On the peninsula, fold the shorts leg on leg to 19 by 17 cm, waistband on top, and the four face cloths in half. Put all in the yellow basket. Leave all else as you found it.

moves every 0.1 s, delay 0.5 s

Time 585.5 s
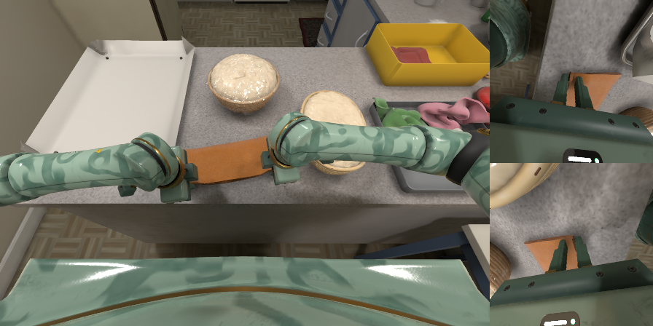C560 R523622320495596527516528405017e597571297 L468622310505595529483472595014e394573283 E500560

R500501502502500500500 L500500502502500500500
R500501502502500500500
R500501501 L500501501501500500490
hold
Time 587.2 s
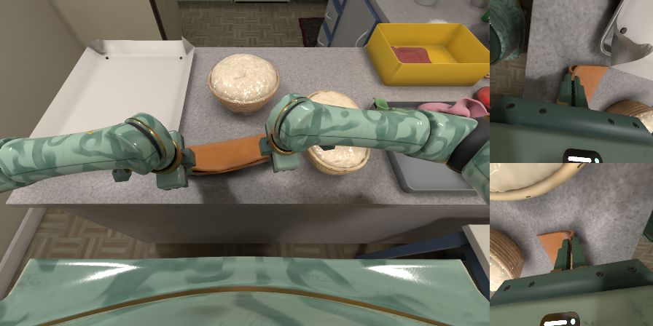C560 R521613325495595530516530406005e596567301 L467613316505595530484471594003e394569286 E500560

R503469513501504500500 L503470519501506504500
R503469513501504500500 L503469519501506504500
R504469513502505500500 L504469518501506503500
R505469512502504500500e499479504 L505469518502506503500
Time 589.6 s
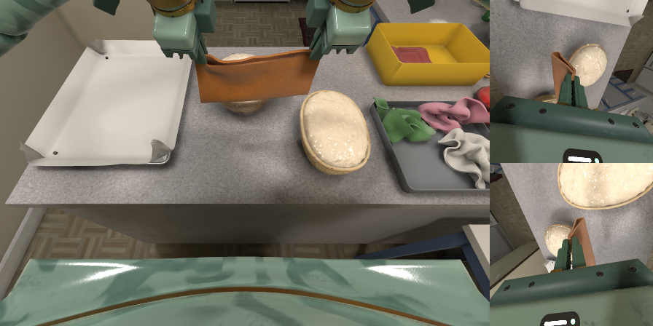C560 R537558348498591542505542409005e603531305 L483559346505591542511458590003e413533308 E500560

hold
B500497499
B501490498
B502481497
B503473496
L503500500500500501500 B504465494
B505458493
L501499499 B505451492
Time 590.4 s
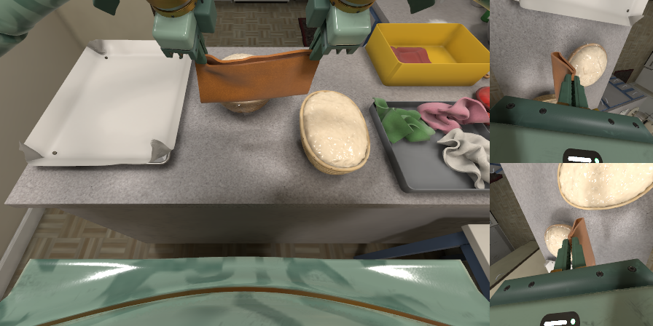C560 R537558348499591542505542409005e604531305 L483559346505591542511458590003e413533308 E500560

B506446491
L501499499 B506441490
B506439490
B507436489
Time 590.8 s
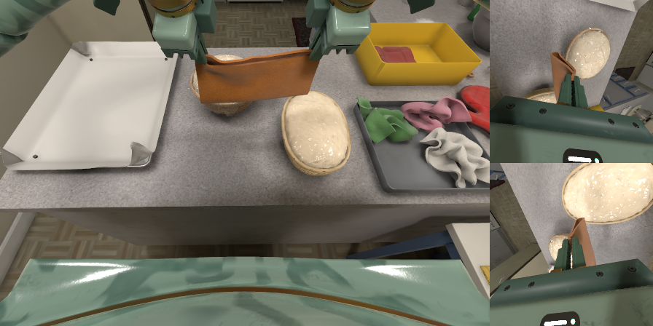C560 R537558348499591542505542409005e602531305 L483559346505591541511458590003e411533308 E500560

B507436489
B507437489
B506438490
B506441490
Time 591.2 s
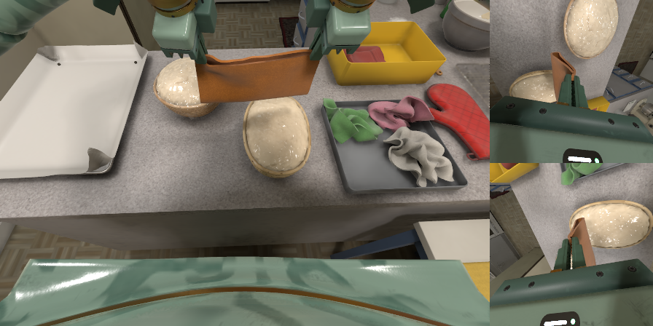C560 R537559348498591542505542409005e600531305 L483559346505591541511458590003e410533308 E500560

B506446491
B505452492
B504457493
B504465494
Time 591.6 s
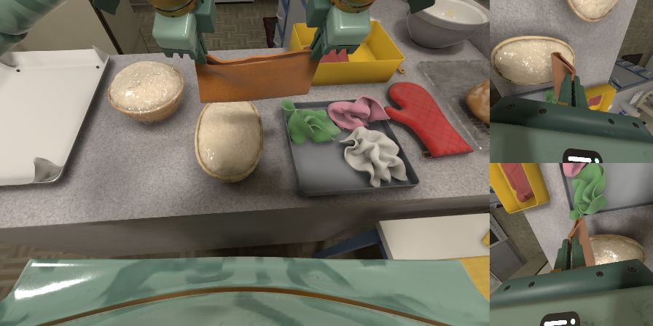C560 R537559348498591542505542409005e600531305 L483559346505591541511458590003e409533308 E500560

B503473495
R498499500 B502481497
B501490498
hold
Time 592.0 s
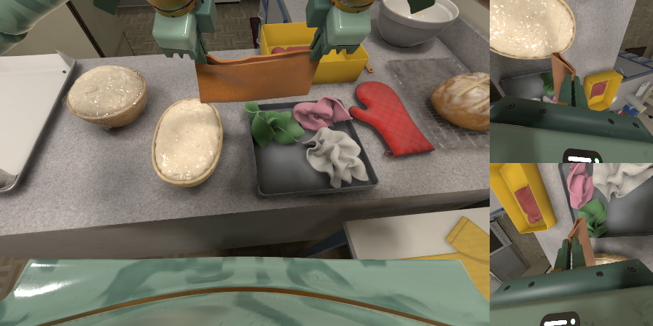C560 R537559348498591542505542409005e601531304 L483559346505591541511458590003e410533308 E500560

hold
hold
hold
hold
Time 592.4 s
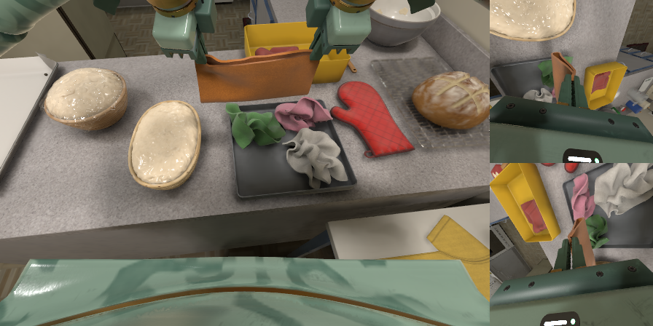C560 R537559348498591542505542409005e602531304 L482559346505591541511458590003e412533308 E500560

hold
hold
hold
hold
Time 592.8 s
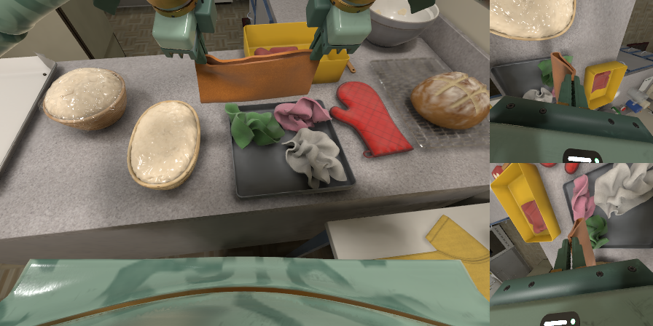C560 R537558348498591542505542409005e604531305 L483559346505591541511458590003e413533308 E500560

hold
B504501500
B509502500
B514503500
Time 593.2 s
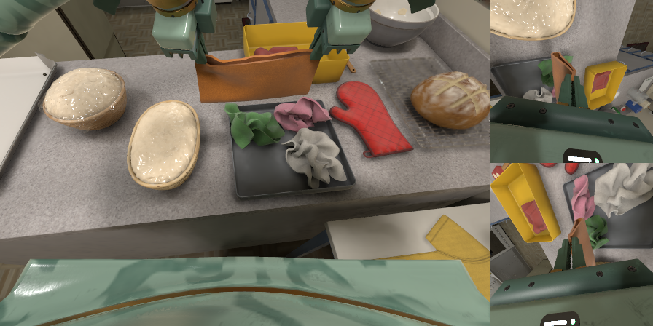C560 R537558348498591542505542409005e604531305 L483559346505591541511458590003e413533308 E500560

B516504500
B514503500
B509502500
hold
hold
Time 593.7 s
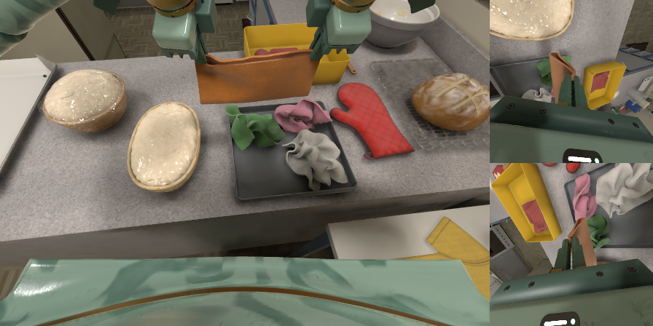C560 R537558348498591542505542410005e604531304 L483559346505591542511458590003e413533308 E500560

hold
hold
hold
hold
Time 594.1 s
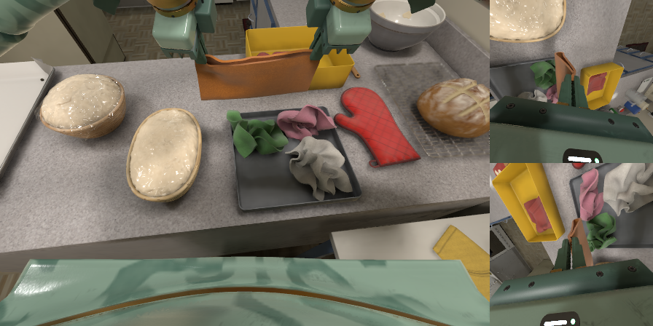C560 R537559348498591542505542409005e604531304 L483559346505591541511458590003e413533308 E500560

hold
hold
hold
hold
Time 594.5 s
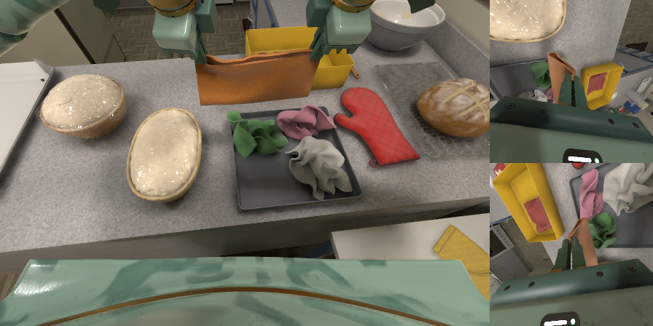C560 R537559348498591542505542409005e604531304 L483559346505591541511458590003e413533308 E500560

hold
hold
hold
hold
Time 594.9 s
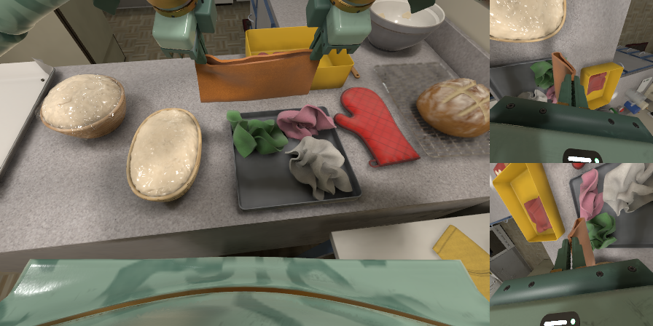C560 R537558348498591542505542409005e604531305 L483559346505591542511458590003e413533309 E500560

hold
hold
hold
R510499514504500500500 L510499513504501499500
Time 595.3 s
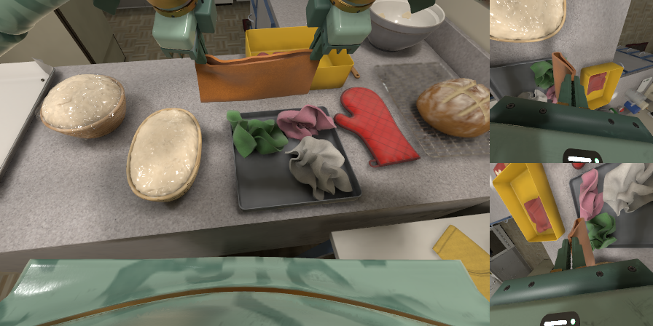C560 R537558348498591542505542409005e604531305 L483559346505591542511458590003e413533309 E500560

R521499529507500500500 L520499527508502498500
R526501536509501500500 L525500533511503498500
R525501536509501501500 L525501533512503498500
R522500534510500501500 L522500532512503497500
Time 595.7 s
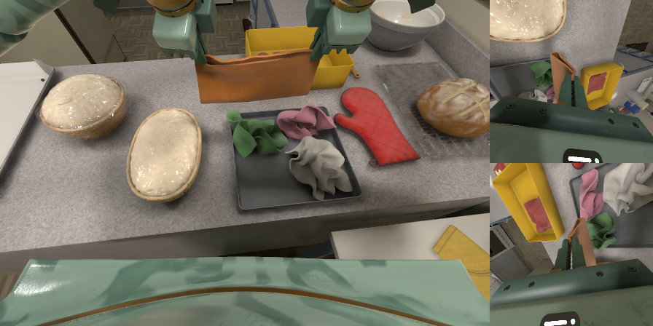C560 R537558348498591542505542409005e604531305 L483559346505591541511458590003e413533308 E500560

R521500533510500500500 L520500532512503497500
R521501533510501500500 L520501532512503497500
R520502534510501500500 L520502531512503497500
R518503533510500500500 L518502531511503497500
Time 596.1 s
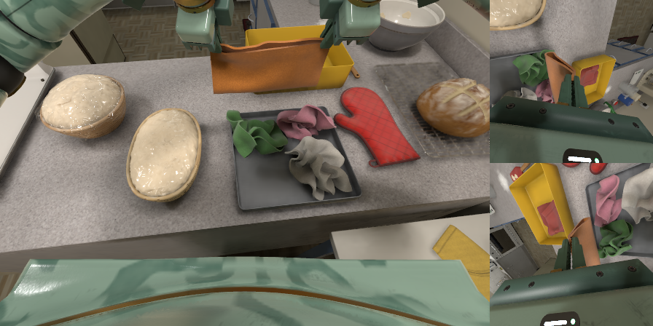C560 R544559360498586550504551414005e606536303 L490559356508586551513449585003e419538311 E500560

R516502532510500500500 L517501530511503498500
R515502532510501500500 L515502530512503498500
R514503532510501500500 L515503529512503497500
R513503531510500500500 L513503529512503497500
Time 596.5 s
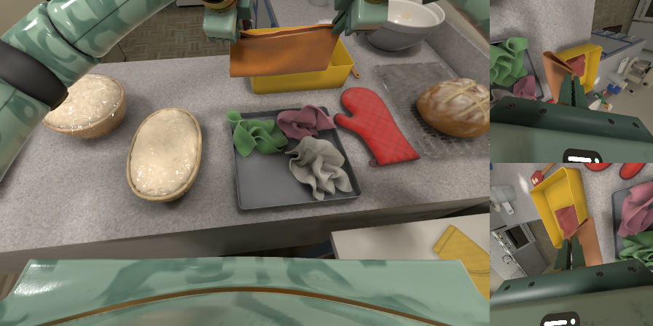C560 R553559374498579561503561421005e608542301 L499560370513577562514436576003e428545312 E500560

R512504531510500500500 L512503529512503497500
R510504530510500501500 L511503528512504497500
R508504529510500501500 L509504527511503497500
R507505529508500500495 L507506527510502498500
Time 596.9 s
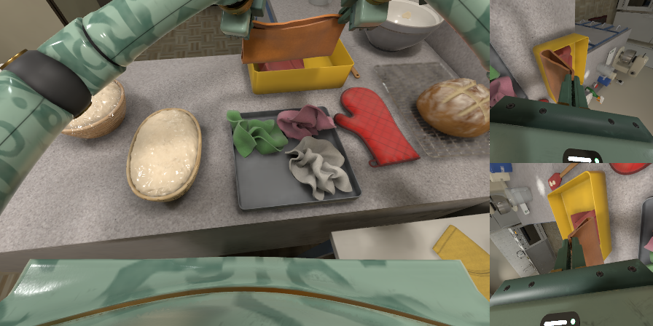C560 R560561388498571571502571429005e608547300 L506561383518567572515425565003e435549313 E500560

R506508529506500500500 L507508527508501498500
R505510528506500500500 L506510527507500498500
R505512527506500500500 L506512526506500498500
R504514526505500500500 L505514525507500498500
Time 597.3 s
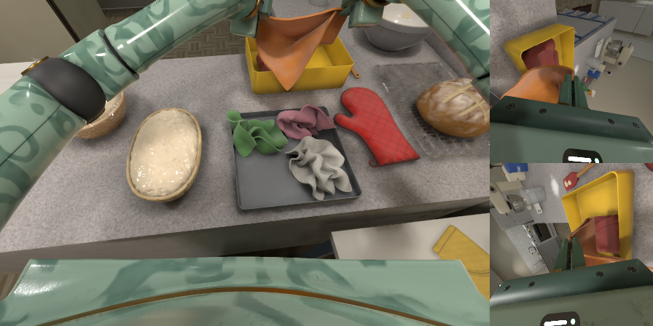C560 R565563401498561579502579439005e606551301 L511563395524554581515416552003e439552312 E500560

R503516526505500500500 L503516525507500498500
R501517526505500500500 L502518525506500498500
R500516524505500500500 L502516523506500498500
R500509515 L501510514
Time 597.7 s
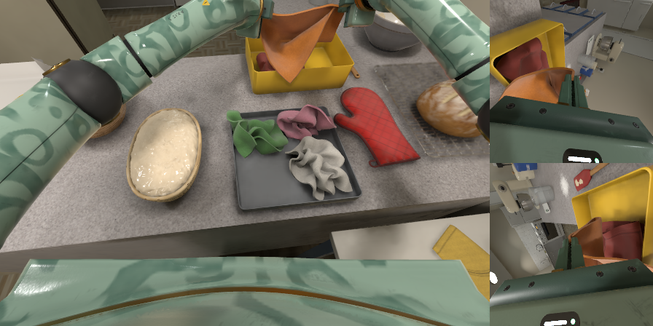C560 R568567414498554584501584446003e601553303 L514567407526545586513411543003e445552312 E500560

R500502505
hold
hold
hold
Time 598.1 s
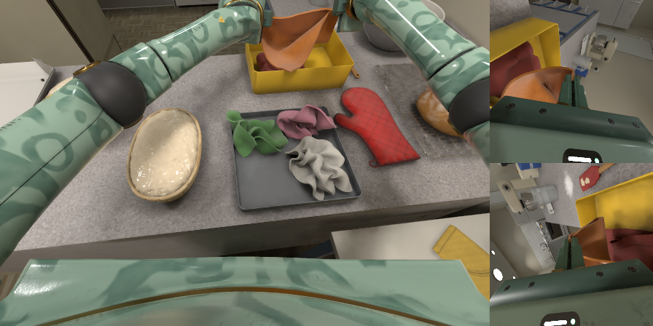C560 R569574425498549587501587451003e592554307 L515574418527537589511407535003e455552311 E500560

hold
hold
hold
hold
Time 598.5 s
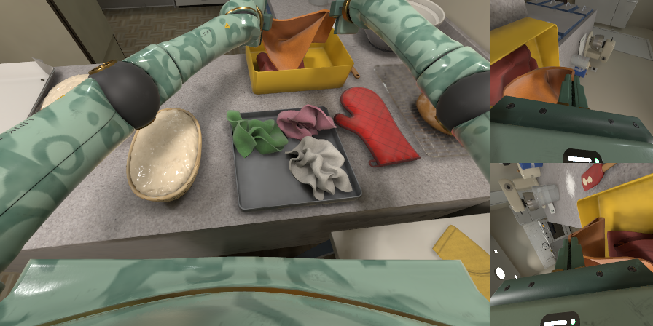C560 R569576428498547588501588453003e588553309 L515576420527535590510406533003e460552311 E500560

hold
hold
hold
hold
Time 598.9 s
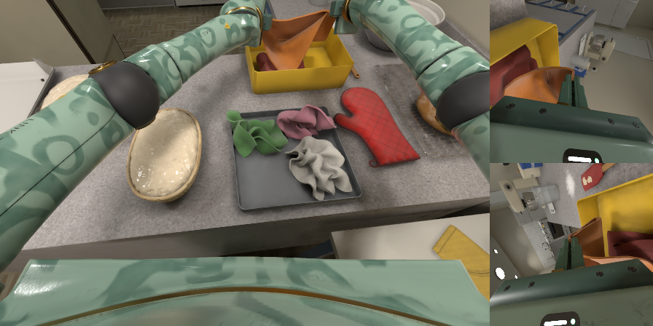C560 R569576428498547588501588453003e588553309 L515576420527535590510406533003e460552311 E500560

hold
hold
hold
hold
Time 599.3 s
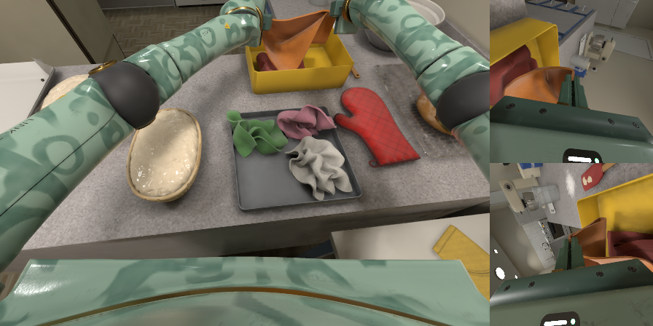C560 R569576428498547588501588453003e588553309 L515576420527535590510406533003e460552311 E500560

hold
hold
hold
hold
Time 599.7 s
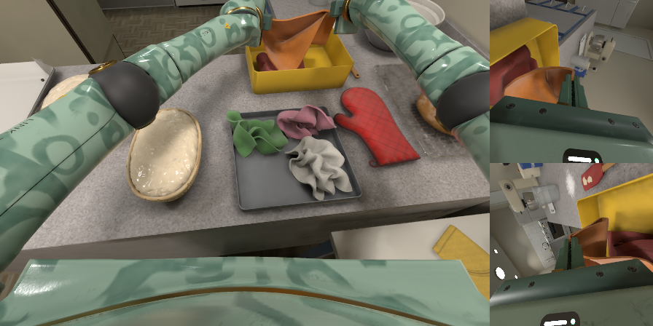C560 R569576428498547588501588453003e588553309 L515576420527535590510406533003e460552311 E500560

hold
hold
hold
hold
